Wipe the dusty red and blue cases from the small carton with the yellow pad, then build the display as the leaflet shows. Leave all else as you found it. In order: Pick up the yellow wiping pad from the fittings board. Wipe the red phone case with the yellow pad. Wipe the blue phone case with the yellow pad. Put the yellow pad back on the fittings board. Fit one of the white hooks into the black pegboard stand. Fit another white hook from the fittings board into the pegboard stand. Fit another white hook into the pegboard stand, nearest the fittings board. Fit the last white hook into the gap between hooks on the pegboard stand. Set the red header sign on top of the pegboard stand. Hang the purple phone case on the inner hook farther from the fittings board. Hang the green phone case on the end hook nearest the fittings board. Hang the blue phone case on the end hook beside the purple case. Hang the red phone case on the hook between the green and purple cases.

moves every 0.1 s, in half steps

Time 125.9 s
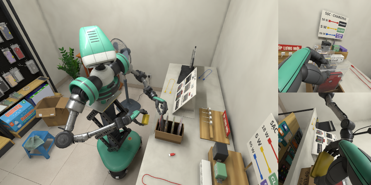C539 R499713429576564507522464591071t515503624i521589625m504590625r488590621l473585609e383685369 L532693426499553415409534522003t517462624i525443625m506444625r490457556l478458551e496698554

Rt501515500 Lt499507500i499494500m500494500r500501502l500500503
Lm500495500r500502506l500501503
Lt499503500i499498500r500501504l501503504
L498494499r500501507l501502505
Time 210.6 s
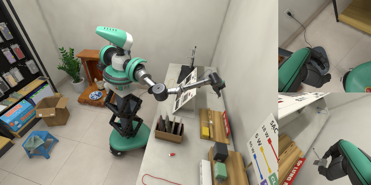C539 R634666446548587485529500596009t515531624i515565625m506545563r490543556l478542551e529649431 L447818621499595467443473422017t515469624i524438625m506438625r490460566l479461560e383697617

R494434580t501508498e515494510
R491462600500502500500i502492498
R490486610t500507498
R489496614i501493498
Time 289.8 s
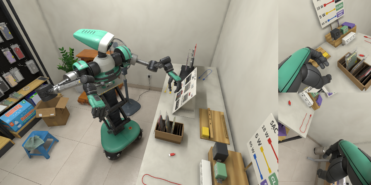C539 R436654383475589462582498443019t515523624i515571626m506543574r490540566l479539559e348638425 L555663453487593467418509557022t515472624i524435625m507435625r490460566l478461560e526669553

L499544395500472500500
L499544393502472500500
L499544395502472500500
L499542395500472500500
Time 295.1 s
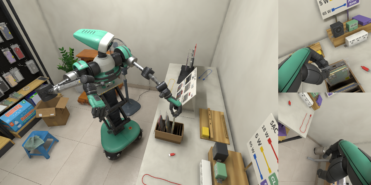C539 R436654383475589462582498443019t515523624i515571626m506543574r490540566l479539559e348638425 L554689418497594465404508528000t515460624i523447624m507448625r490460560l479460555e512669522

L502412500
L500388500l500499498
L498388500
L501390504i499504499r499499499l500499498
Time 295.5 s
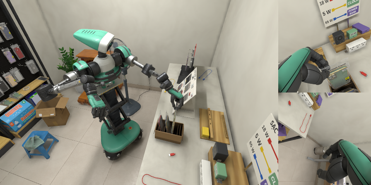C539 R436654383475589462582498443019t515523624i515571626m506543574r490540566l479539559e348638425 L555669418497594465404508528000t515460624i523447624m507448625r490459558l479459552e512658519

L504398514
L513430551
L520464588i499505498m499506497r500499499l500500499
L525486610e554536585
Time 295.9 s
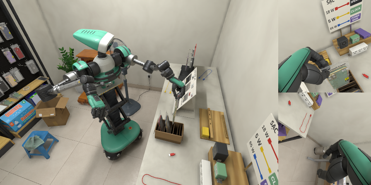C539 R435654383475589462582498443019t515523624i515571626m506543574r490540566l479539559e348638425 L556654424498594465404508528000t515460624i523447625m507448625r490458557l479458551e517654524

L526490613
L524492614500502500500
L522494612
L520498610
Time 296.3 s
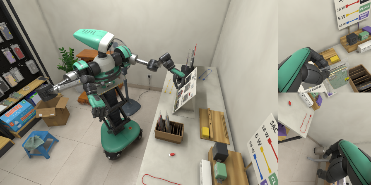C539 R436654383475589462582498443019t515523624i515571626m506543574r490540566l479539559e348638425 L561652448498593464405509529000t515460624i523447625m506448625r490458556l478458550e525661542

L520502610500500500500
L520506612
L518508615500502498500
L518508615e503512607
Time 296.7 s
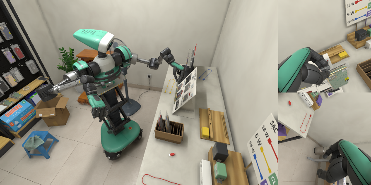C539 R436654383475589462582498443019t515523624i515571626m506543574r490540566l479539559e348638425 L566652470499593464405510529000t515460624i523447625m506448625r490458556l478458550e528667562

L516508613t500490497i499504498r500499500
L516510613
L516510611502502500500
L518510613
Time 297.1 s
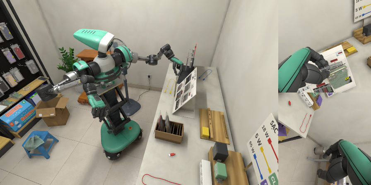C539 R436654383475589462582498443019t515523624i515571626m506543574r490540566l479539559e348638425 L570655497499593464405511529000t515460624i523447624m506448625r490457556l478458550e526667585

L518508611
L515506609500500498500e458502589
L515506609500502498500e457534556
L516510611
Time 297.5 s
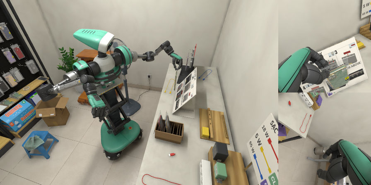C539 R435653383475589462582498443019t515523624i515571626m506543574r490540566l479539559e348638425 L573656520500593463406512530000t515460624i523447624m506448625r490457556l478458550e518669603

L518512611
L518512613500500500500
L518512613
L518512613
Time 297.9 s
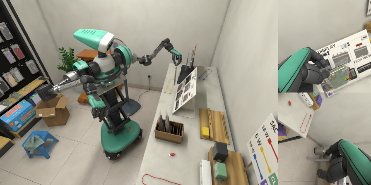C539 R436654383475589462582498443019t515523624i515571626m506543574r490540566l479539559e348638425 L577658540501593463406513531000t515460624i523447624m506448625r490457556l478458550e511681605

L520512612502500500500
L523514610
L529518607500500500500
L539522604
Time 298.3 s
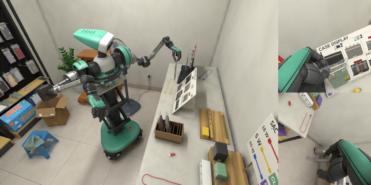C539 R436654383475589462582498443019t515523624i515571626m506543574r490540566l479539559e348638425 L581660563502593463406514531000t515460624i523447624m506448625r490457556l478458550e507684607

L544526601
L552528596502500500500
L557532591
L561532586500500498500
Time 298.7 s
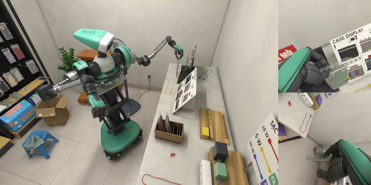C539 R436654383475589462582498443019t515523624i515571626m506543574r490540566l479539559e348638425 L593666586502593463406514531000t515460624i523447624m506448625r490457556l478458550e508681608

L564534582
L567536559
L565536531502500500500
L546526510t499490497i499504499m500507497
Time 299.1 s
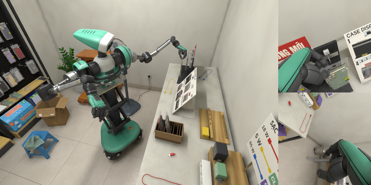C539 R436653383475589461582498443019t515523624i515571626m506543574r490540566l479539559e348638425 L607674599502593462406515532000t515460624i523447625m506448625r490457556l478458550e512672610

L524514499
L510506497
hold
hold
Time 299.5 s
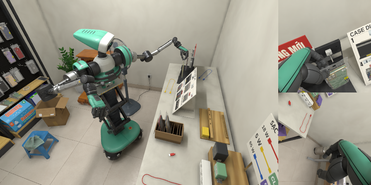C539 R436654383475589462582498443019t515523624i515571626m506543574r490540566l479539559e348638425 L610675599502593463406515531000t514461624i523447625m507449625r490457556l478458550e514670609

hold
L503506495500502498500
L509512491500506498500
L512514488
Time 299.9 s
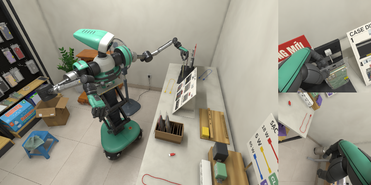C539 R436654383475589462582498443019t515523624i515571626m506543574r490540566l479539559e348638425 L611677598502593463407515533000t514461624i523447625m507449625r490457556l478458550e514670609

L517510490498502498500
L517510494
L517508494
L517506494500500500500
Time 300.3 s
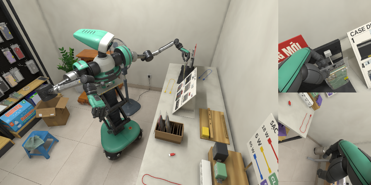C539 R436654383475589462582498443019t515523624i515571626m506543574r490540566l479539559e348638425 L614679596502592462407516534000t514461624i523447625m507449625r490457556l478458550e515668608

L517504494
L512502498
hold
hold
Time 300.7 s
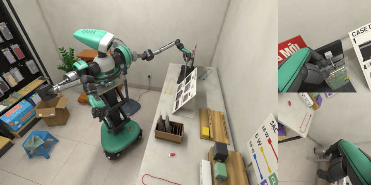C539 R436654383475589462582498443019t515523624i515571626m506543574r490540566l479539559e348638425 L617680596502592462407516534000t514461624i523447625m507449625r490457556l478458550e517665607

hold
hold
Lt499492497i500502499m499505497
Lt500497499i500501500m500502499
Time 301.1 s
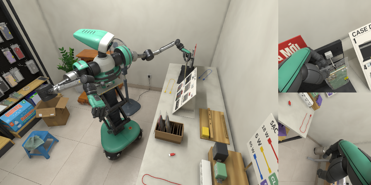C539 R436654383475589462582498443019t515523624i515571626m506543574r490540566l479539559e348638425 L617680596502592462407516534000t514461624i523447625m507449625r490457556l478458550e517665607

Lt500501500i500499500m500499500
Lt500501500i500499500m500499500
Lt500502500i500498500m500498500
Lt500502500i500497500m500498500
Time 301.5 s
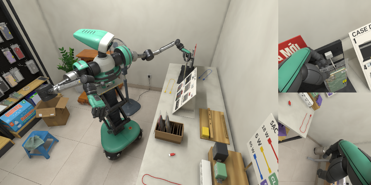C539 R436654383475589462582498443019t515523624i515571626m506543574r490540566l479539559e348638425 L617680596502592462407516534001t515463625i524445625m507447625r490457556l478458550e517665607

Lt500505500i500494500m500493500r500501501l500501501
Lt500505500m500492500r500500503l500501503
Li500496500r500501504l501502506
Lm499497500r500503505
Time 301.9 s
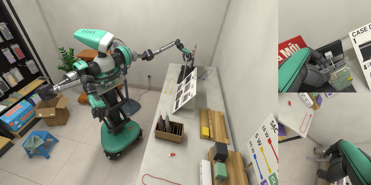C539 R436654383475589462582498443019t515523624i515571626m506543574r490540566l479539559e348638425 L617680596502592462407516534013t515468625i523439625m507439625r490458559l478460554e517665607

L500494500r500503504l500501502
L494468501r500502504l500500502
L486442502t500502500i500497500m500498500r500500502
L464438505t500504500i500496500m500496500r500500502
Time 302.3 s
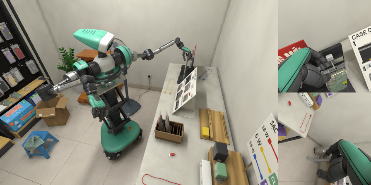C539 R436654383475589462582498443019t515523624i515571626m506543574r490540566l479539559e348638425 L616676596502592462407516534015t515468625i523439625m506438625r490461564l478461557e517663608

L445454500l500500502
L443476466r500499502
L451492424500500500500
L458502399500500498500l501500501
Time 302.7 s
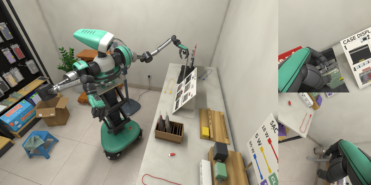C539 R435653384475589461582498443019t515523624i515571626m506543574r490540566l479539559e348638425 L605667589503593462407517534022t515472625i523435625m506434625r490460566l478461559e513674608

L459502393
L459502393498500498500
L457500395498498498500
L457502395
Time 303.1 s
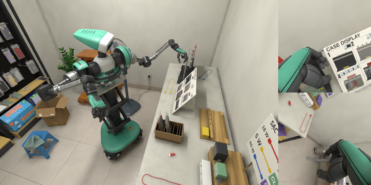C539 R436654383475589462582498443019t515523624i515571626m506543574r490540566l479539559e348638425 L597668570505592462407519533022t515472625i523435625m506434625r490460566l479461560e510684604

L459504397
L459506397498500498500
L459506395
L459506395498500498500
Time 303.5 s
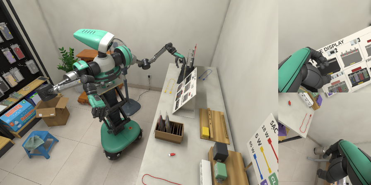C539 R436654383475589461582498443019t515523624i515571626m506543574r490540566l479539559e348638425 L587669545506592461407520532022t515472625i523435625m506434625r490460566l479461560e508689600

L459506397500500498500
L459508397499498496500
L459508397
L459508397498500498500
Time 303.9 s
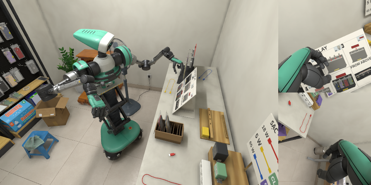C539 R436654383475589461582498443019t515523624i515571626m506543574r490540566l479539559e348638425 L578670523508592461407522531022t515472625i523435625m506434625r490460566l479461560e510690596

L460508399498500498500
L457508397
L457508397498498498500
L459508397497498496500
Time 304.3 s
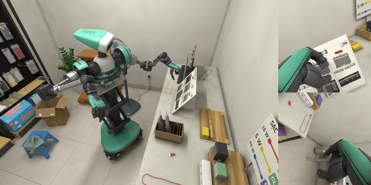C539 R436654383475589461582498443019t515523624i515571626m506543574r490540566l479539559e348638425 L571672504509592461407522531022t515472625i523435625m506434625r490460566l479461560e514689588

L459510397
L459510397
L459508397500500498500
L457508397
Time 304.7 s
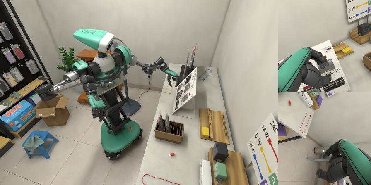C539 R436654383475589461582498443019t515523624i515571626m506543574r490540566l479539559e348638425 L561674480511591460408524530022t515472625i523435625m506434625r490460566l479461560e517690572

L457508397497498496500
L457508397
L457508397
L459510397500500498500
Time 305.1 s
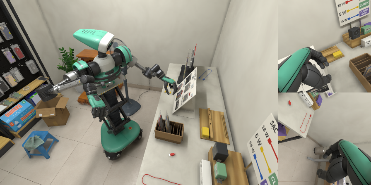C539 R436654383475589461582498443019t515523624i515571626m506543574r490540566l479539559e348638425 L553675460513591460408526529022t515472625i523435625m506434625r490460566l479461560e516690553

L459510397497498496500e483488420
L457508397e481484422
L457508397
L457508397500500498500
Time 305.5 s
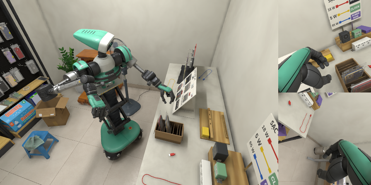C539 R436654383475589461582498443019t515523624i515571626m506543574r490540566l479539559e348638425 L543678436515590460408527528022t515472625i523435625m506434625r490460566l479461560e511686536

L460508405499500496500e481462434
L476504441e495468464
L493500481e503486490
Le502500502
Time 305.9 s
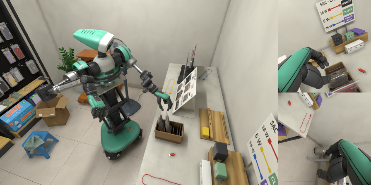C539 R435654383475589462582498443019t515523624i515571626m506543574r490540566l479539559e348638425 L537679422516590460408529528022t515472625i523435625m506434625r490460566l479461560e509681527

L503500504498500500500
hold
L500500500
hold
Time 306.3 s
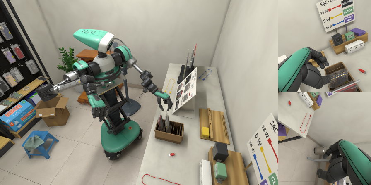C539 R436654383475589461582498443019t515523624i515571626m506543574r490540566l479539559e348638425 L538679423516590459408529527022t515472625i523435625m506434625r490460566l479461560e509681527

hold
hold
hold
hold
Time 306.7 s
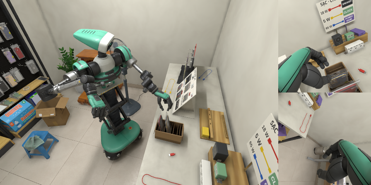C539 R436654383475589462582498443019t515523624i515571626m506543574r490540566l479539559e348638425 L538679423516590459408529527022t515472625i523435625m506434625r490460566l479461560e509681527

hold
hold
hold
hold
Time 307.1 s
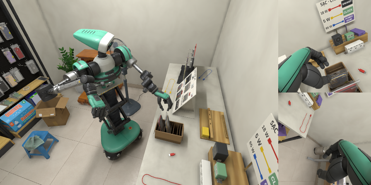C539 R436654383475589462582498443019t515523624i515571626m506543574r490540566l479539559e348638425 L538679423516590459408529527022t515472625i523435625m506434625r490460566l479461560e509681527

hold
L507524507
L516548512498498500500
L518560510
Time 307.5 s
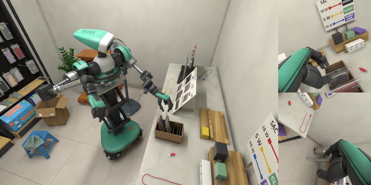C539 R435654383475589462582498443019t515523624i515571626m506543574r490540566l479539559e348638425 L539682423516590459408529527022t515472625i523435625m506434625r490460566l479461560e509684529

L514552502
L508532499
L502512500
hold
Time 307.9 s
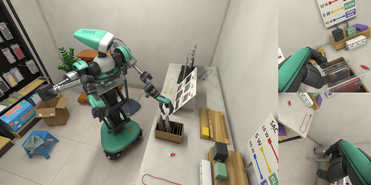C539 R436654383475589462582498443019t515523624i515571626m506543574r490540566l479539559e348638425 L541691424516589458408529526022t515472625i523435625m506434625r490460566l479461560e508686531

Lt500496500i500502500m500502500
Lt500494500i500504500m500504500
Li500504500m500504500
Lt500495500i500504500m500504500
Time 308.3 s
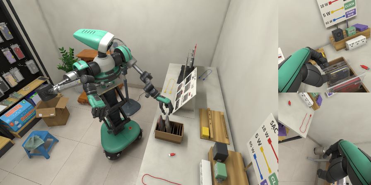C539 R436654383475589462582498443019t515523624i515571626m506543574r490540566l479539559e348638425 L541691424516589458408529526015t515468625i523437625m506437625r490460566l479461560e508686531

Lt500495500i500504500m500504500
Lt500495500i500504500m500504500
Lt500495500i500505500m500504500
Lt500495500i500505500m500504500
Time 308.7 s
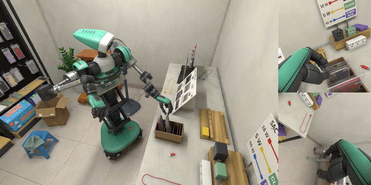C539 R436654383475589462582498443019t515523624i515571626m506543574r490540566l479539559e348638425 L541691424516589458408529526003t515461625i524443625m506443625r490460566l479461560e508686531

Lt500495500i500505500m500504500
Lt500498500m500505500
Lt500498499i500501500m500501500
Lt501492497i499503499m500501499r500500499l500500499
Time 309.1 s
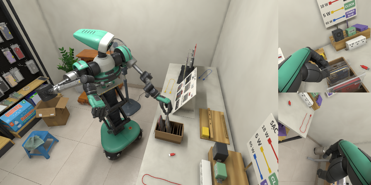C539 R436654383475589462582498443019t515523624i515571626m506543574r490540566l479539559e348638425 L541691424516589458408529526000t515461625i524446626m506446626r490460566l479461560e508686531

Lt501487495i499505498m500503498r500500497l500500497
Lt501485494i498507497m499505497
Lt501487495r500500497l501500497
Lt501487495m499506497r500500497l501499498
